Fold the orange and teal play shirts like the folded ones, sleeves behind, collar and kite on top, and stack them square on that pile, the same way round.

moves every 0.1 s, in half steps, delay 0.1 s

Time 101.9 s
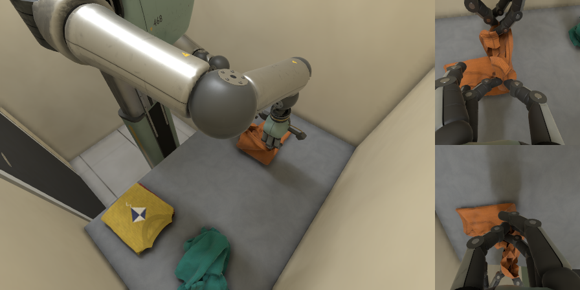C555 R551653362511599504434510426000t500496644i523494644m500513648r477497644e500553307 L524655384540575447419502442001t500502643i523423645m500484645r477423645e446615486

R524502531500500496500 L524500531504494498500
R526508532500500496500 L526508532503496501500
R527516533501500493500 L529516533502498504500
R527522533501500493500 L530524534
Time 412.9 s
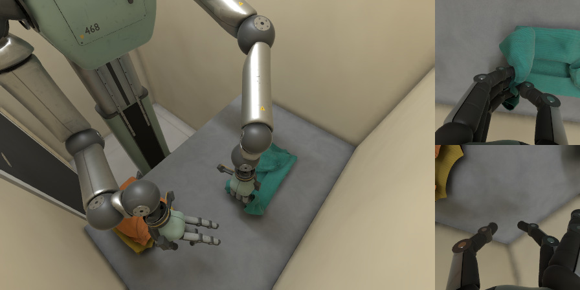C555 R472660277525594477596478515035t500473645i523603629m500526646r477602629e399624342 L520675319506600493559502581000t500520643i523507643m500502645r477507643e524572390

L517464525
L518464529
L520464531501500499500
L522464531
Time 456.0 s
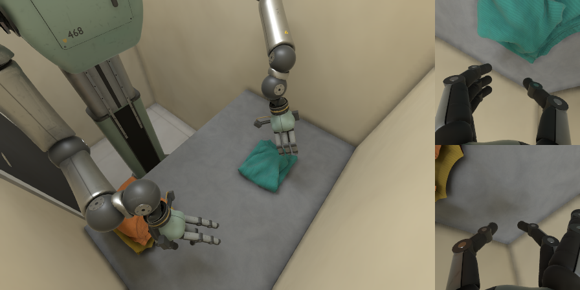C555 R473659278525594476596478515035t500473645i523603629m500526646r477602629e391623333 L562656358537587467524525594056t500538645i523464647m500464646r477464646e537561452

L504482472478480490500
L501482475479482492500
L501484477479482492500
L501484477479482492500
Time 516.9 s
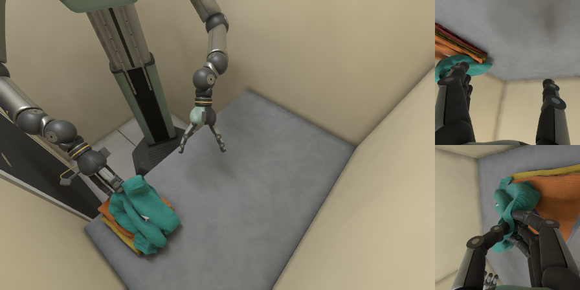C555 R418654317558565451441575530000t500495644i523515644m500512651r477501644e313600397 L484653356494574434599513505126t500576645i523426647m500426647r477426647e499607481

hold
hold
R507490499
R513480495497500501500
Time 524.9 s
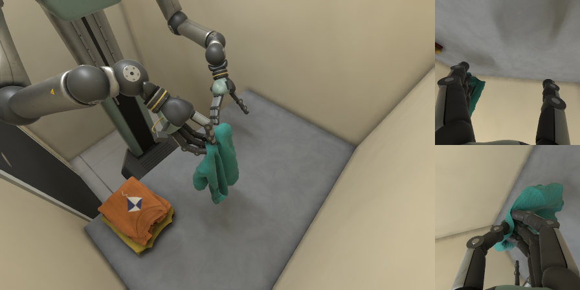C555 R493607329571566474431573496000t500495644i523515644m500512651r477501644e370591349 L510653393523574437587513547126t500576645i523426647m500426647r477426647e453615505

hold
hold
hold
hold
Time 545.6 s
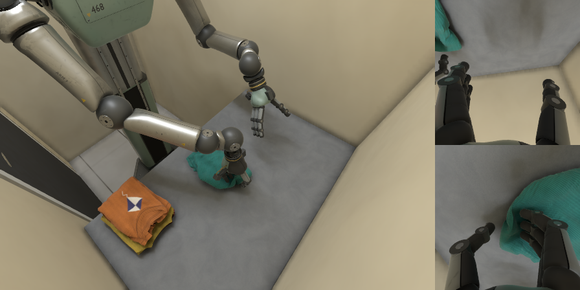C555 R516685338513598488428518567045t500468645i523530647m500531647r477530647e422609358 L550653383541579454582489556126t500576645i523426647m500426647r477426647e486620485

hold
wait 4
R496498501
hold
hold
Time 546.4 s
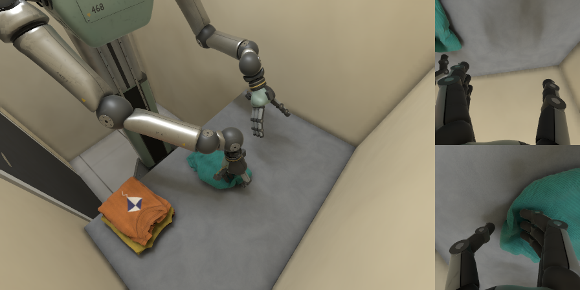C555 R516685338513598488428518567045t500468645i523530647m500531647r477530647e422609358 L550653383541579454582489556126t500576645i523426647m500426647r477426647e486620485

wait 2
R502480493499500499500
R506462489497500497500
R507452486496500496500
R499450487498500494500
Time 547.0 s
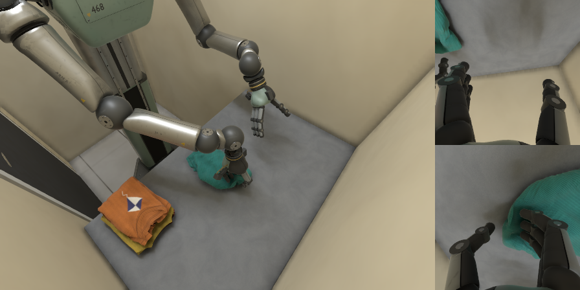C555 R517681337514598487428519567045t500468645i523530647m500531647r477530647e422609358 L550653383541579454582489556126t500576645i523426647m500426647r477426647e486620485

R492448488498504491500e478516506
R485448486498508489500
R475450484498508486500
R467450481500508484500
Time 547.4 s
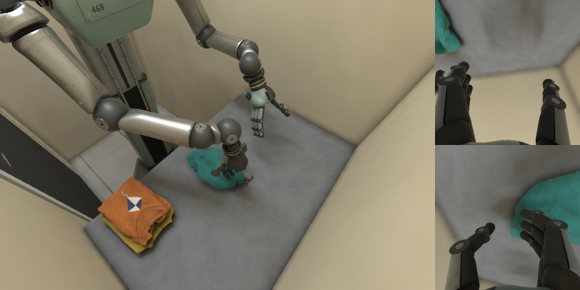C555 R517671334520597484431525568045t500468645i523530647m500531647r477530647e417612359 L550653383541579454582489556126t500576645i523426647m500426647r477426647e486620485

R459456480500510484500
R453458480500510484500
R447464480501508486500
R445466480499508487500
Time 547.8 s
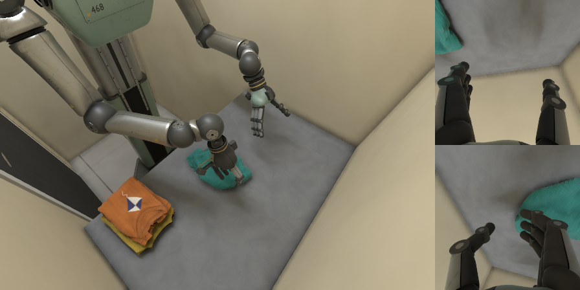C555 R509661330530594482440533573045t500468645i523530647m500531647r477530647e406618362 L550653383541579454582489556126t500576645i523426647m500426647r477426647e486620485

R446472481499508490500
R451480484501506492500
R469488492500504494500
hold
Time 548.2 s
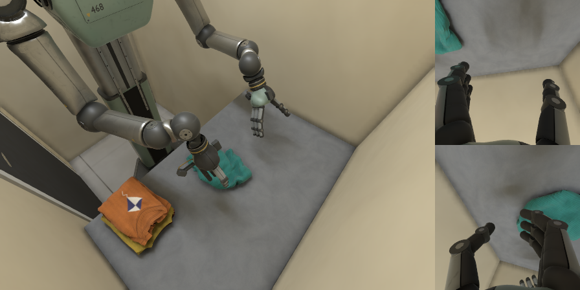C555 R498655326536591481447537576045t500468645i523530647m500531647r477530647e397623368 L550653383541579454582489556126t500576645i523426647m500426647r477426647e486620485

hold
hold
R497498500
hold
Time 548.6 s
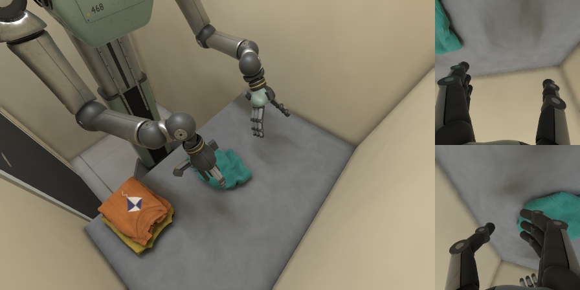C555 R497654326537591480448538576045t500468645i523530647m500531647r477530647e396623368 L550653383541579454582489556126t500576645i523426647m500426647r477426647e486620485

R494500502501504499500 L493498501t500497500i500503500m500504500r500504500
R488502508506510498500 L487502498501500504500t500493500i500507500m500507500r500507500
R484502509509516498500 L483504496501498507500t500490500i500510500m500510500r500510500
R481504509509520498500 L482504495501498507500t500490499i500510499m500510499r500510499
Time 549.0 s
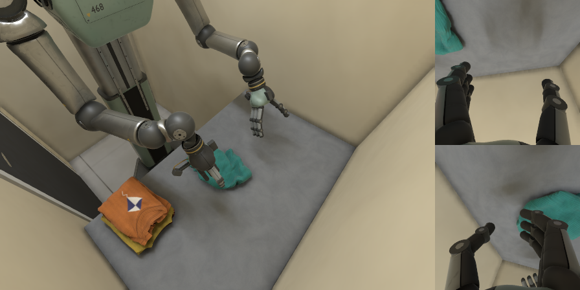C555 R496655326537591481451537579045t500468645i523530647m500531647r477530647e395624369 L549653383540580454583490555125t500572646i523430647m500430647r477430647e485621484

R480504510509524498500 L479506494501498507500t500492499i500510499m500510499r500510499
R478504511511524498500 L478506496502498509500t500493499i500510499m500510499r500510499
R478506514513526497500 L475508496501498510500t500494499i500510500m500511500r500511500
R478506514513528497500 L476506494501498510500t500494499i500511500m500511500r500511500
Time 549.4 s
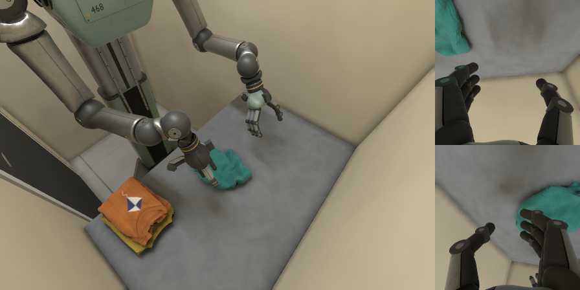C555 R492656328535592482465531588045t500468645i523530647m500531647r477530647e393625373 L545655381536582456582495557101t500562645i523443647m500443646r477443646e482623480

R478508514511528498500 L475508496502496511500t500493499i500511500m500512500r500512500
R478508514513528497500 L473508494502496511500t500492500i500512500m500512500r500512500
R478508514514530498500 L473510494502498511500t500491500i500512500m500512500r500512500
R478508514514530498500 L473510494502498511500t500490500i500512500m500512500r500512500
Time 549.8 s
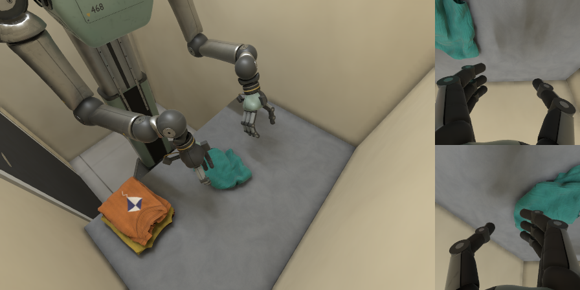C555 R487658332534593483486523596045t500468645i523530647m500531647r477530647e389626377 L540657380530585457581501559080t500555645i523456646m500456646r477456646e477624473

R478510517514530498500 L473510494502498511500t500490500i500510500m500505500r500505500
R481508517513532497500 L473510494501498510500t500490500i500505500m500505500r500505500
R481508517514532498500 L473510494501496510500t500490500i500504500m500504500r500504500
R481510517514532498500 L472510495505496509500t500489500i500502500
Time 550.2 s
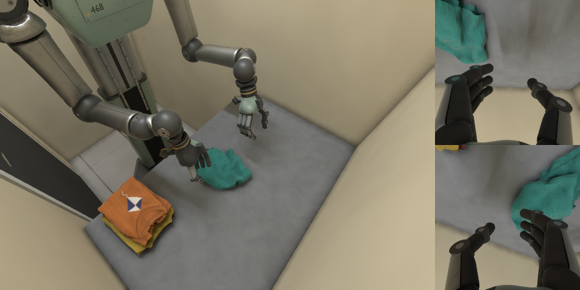C555 R483660335532594486509512599045t500468645i523530647m500531647r477530647e386626381 L534660379523588459580507560061t500544645i523467647m500466646r477466646e471626466

R482510519514532498500 L472510495507496507500t500499500m500501500r500501500
R483510517514532501500 L472512495505496506500t500496500i500504500m500503500r500503500
R483510517514532501500 L473512497505496506500t500498500i500501500m500501500r500501500
R485512519513530502500 L475512498505496506500t500495500
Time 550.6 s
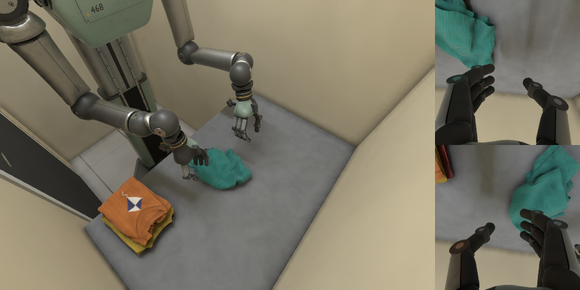C555 R479662338529595488533501594045t500468645i523530647m500531647r477530647e383627384 L528662378519591462577510563051t500538645i523470647m500469646r477469646e467626462

R486512518511530501500 L473510497505496503500t500498500m500501500r500501500
R488512516513528499500 L475512496505496503500t500494499i500502500m500503500r500503500
R489510515513526499500 L476512497504496504500t500497500i500499500m500499500r500499500
R489510515511526501500 L476510497504496504500t500498500m500499500r500499500
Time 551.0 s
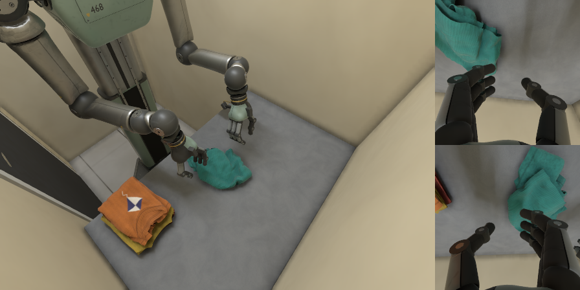C555 R477665342527596491553493584045t500468645i523530647m500531647r477530647e381627387 L523665377517593467575509565046t500534645i523471647m500471646r477471646e466626462

R489510515510526502500 L477510499505496503500
R491510514510524502500 L480510499504496504500
R492510512510522499500 L482510497504496504500
R492508512508520501500 L483508499
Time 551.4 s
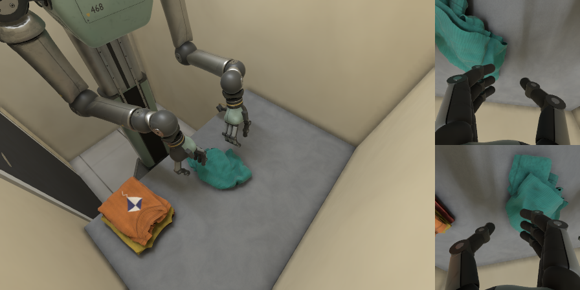C555 R475668345524597494569487572045t500468645i523530647m500531647r477530647e380627388 L519668376515594470573510568044t500532645i523470647m500470646r477470646e464626462

R492506509506514500500 L487504501501498501500
L493502501501498501500
hold
L500498500
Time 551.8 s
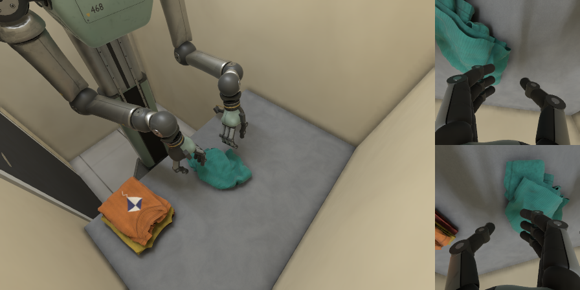C555 R474669347524597496575484564045t500468645i523530647m500531647r477530647e380627390 L516669376514595472571510569044t500532645i523470647m500470646r477470646e464626462

hold
hold
hold
R501498501
hold
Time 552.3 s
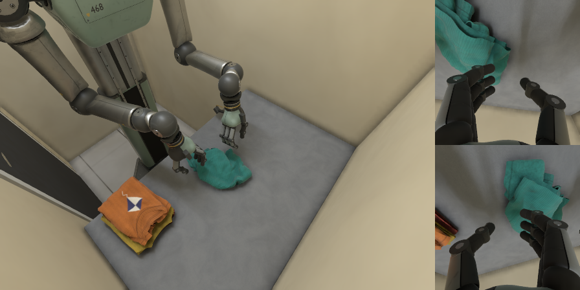C555 R474669347524597496575484564045t500468645i523530647m500531647r477530647e380627390 L516669376514595473571510569044t500532645i523470647m500470646r477470646e464626461

hold
hold
R502498509501506501500t500504500i500496500m500496500r500497500 L500498503t500497500i500504500m500503500r500503500
R508498515501510501500t500505500i500495500m500495500r500495500 L502498506500502500500t500495500i500505500m500505500r500505500
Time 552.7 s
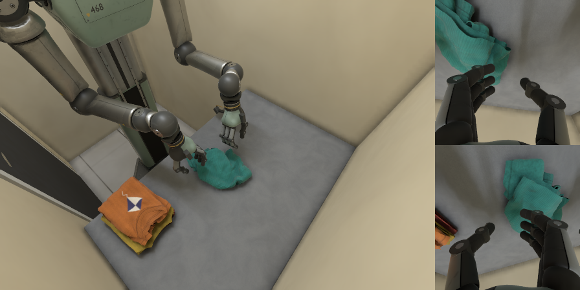C555 R474669347524597496576484563045t500468645i523530647m500531647r477530647e380627390 L516669376514595473571510569044t500532645i523470647m500470646r477470646e464626461

R509500516500512503500t500505500i500495500m500495500 L504498507i500505500
R510502518501514504500t500501500i500499500m500499500r500499500 L504498507500502500500i500501500m500501500r500501500
R512504519501516504500t500505499i500497500m500497500r500498500 L505498506t500494499i500503500m500502500r500503500
R511506522501518504500t500502500i500498500m500499500 L507498507500502497500t500499500i500501500m500500501r500500501
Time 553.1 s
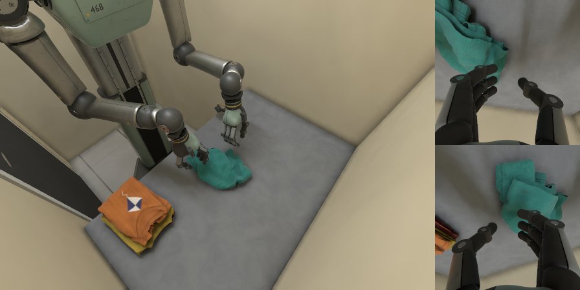C555 R477670350521598495582485555036t500472645i523526647m500526647r477526647e380627385 L517669377513595472572510568036t500528645i523474647m500474646r477474646e463626461

R512508519501518504500t500503500m500498500 L505498509500502497500t500496499i500503500m500502500r500502500
R512510519502518506500t500508498i500496499m500496499r500496499 L505498509500502500500t500501500i500499500m500501500r500501500
R510510520504520504500t500500501i500499500m500499500r500499500 L505498509500502500500i500499500r500500499
R510512520501518504500t500499500i500501500 L505498509i500499500
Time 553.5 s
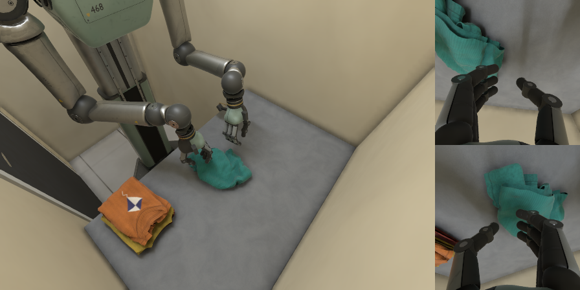C555 R479672355516598493590488543028t500477644i523523646m500523646r477524646e382627380 L519669379514595472573509567032t500525644i523476647m500475647r477475647e463626461

R510514520501518504500 L506500510501502499500r500499500
R507516517501518504500t500498500i500501500 L505500509501504499500
R509520516504516504500 L507500507
R508524515504512504500 L505500506499502499500
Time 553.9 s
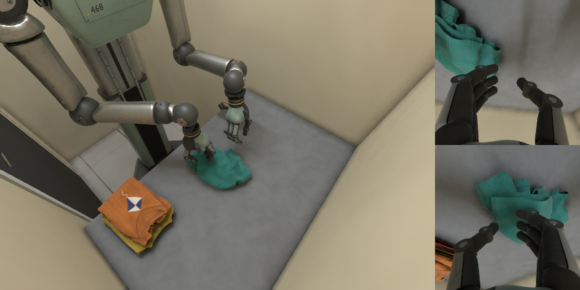C555 R482676358512599492595491530031t500475645i523524646m500524646r477524646e385626377 L521669381514595473575508566033t500526644i523475647m500475647r477475646e463626461

R505530514504508504500 L504502507499502499500
R505534512504506504500 L502502509500502500500
R504536510504506504500 L504502507
R502532509503504503500 L504502504501502499500
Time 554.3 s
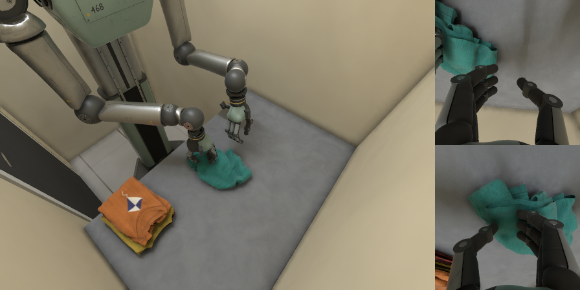C555 R483683361507600495597494524031t500475645i523524646m500524646r477524646e389626379 L522670382514595472576508565033t500526644i523475647m500475647r477474646e463626462

R501518504501502501500
hold
hold
R496500501
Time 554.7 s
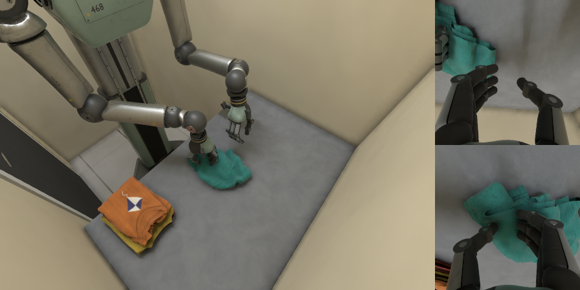C555 R484686362506600496597495522031t500475645i523524646m500524646r477524646e391626380 L523671382514595472576507564033t500526644i523475647m500475647r477474646e464626462

hold
hold
R499502501
Ri500501501
hold
